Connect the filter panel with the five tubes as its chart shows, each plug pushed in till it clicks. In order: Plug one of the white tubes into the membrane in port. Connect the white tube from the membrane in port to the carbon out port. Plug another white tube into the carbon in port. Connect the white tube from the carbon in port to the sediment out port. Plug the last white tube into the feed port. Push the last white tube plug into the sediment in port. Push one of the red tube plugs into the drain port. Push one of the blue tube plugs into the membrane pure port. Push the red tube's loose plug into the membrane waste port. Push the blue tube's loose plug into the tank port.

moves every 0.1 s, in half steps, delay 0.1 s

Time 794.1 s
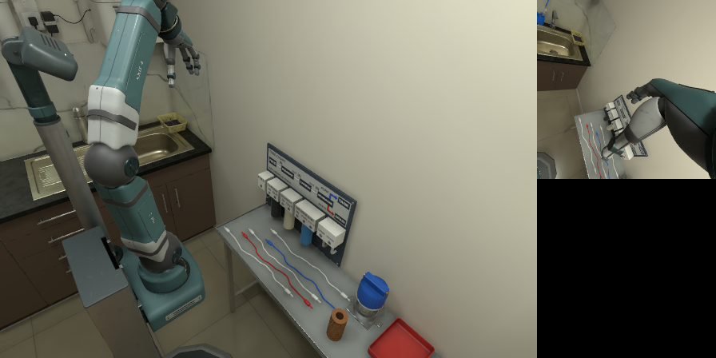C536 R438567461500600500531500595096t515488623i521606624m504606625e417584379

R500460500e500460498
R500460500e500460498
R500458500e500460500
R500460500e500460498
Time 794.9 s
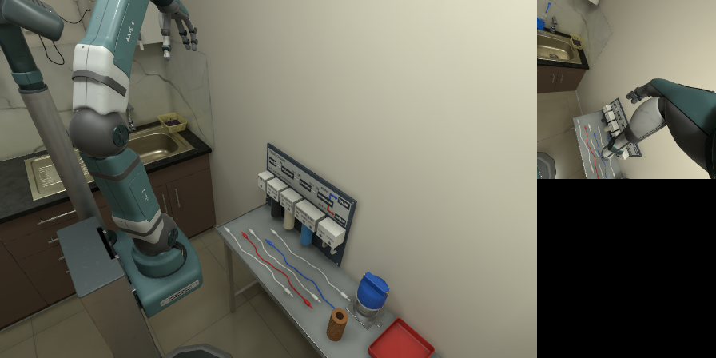C536 R438550460500600500531500595096t515488623i521606624m504606625e416567377

R500492500e500494502
hold
hold
R500498500
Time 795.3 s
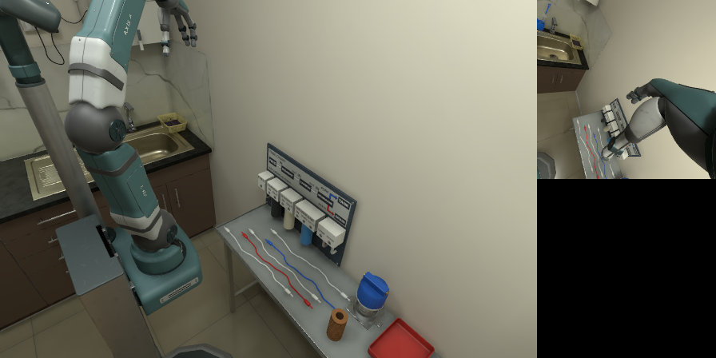C536 R438549460500600500531500595096t515488623i521606624m504606625e416566378

Ri499500500m500495500
Ri497500500m500471496
Ri495500500m501446477
Ri495500500m502446460
Rm502467455
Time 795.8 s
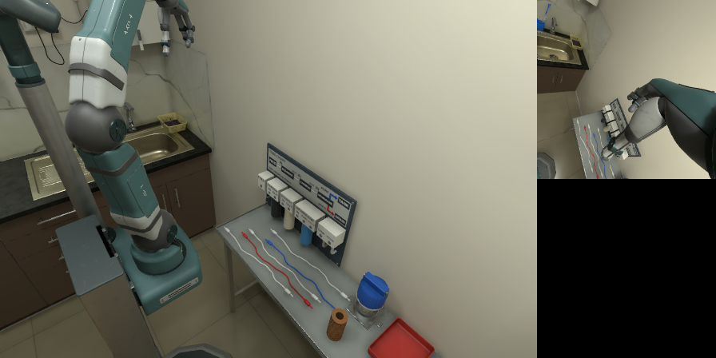C536 R438549460499600500531500595077t515488623i517605624m505555605e416566378

Rm501488470
Rm500499488
Rm500499496
hold
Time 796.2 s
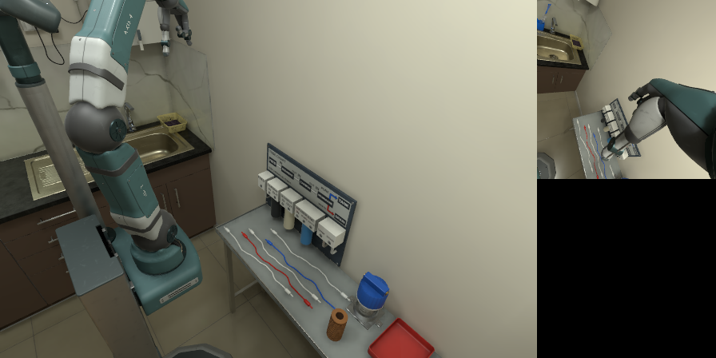C536 R438549461499600500531500595072t515488623i515605624m506543575e416566378

hold
Rm500500499
B507500508
B521500523
B536501541
B547502554
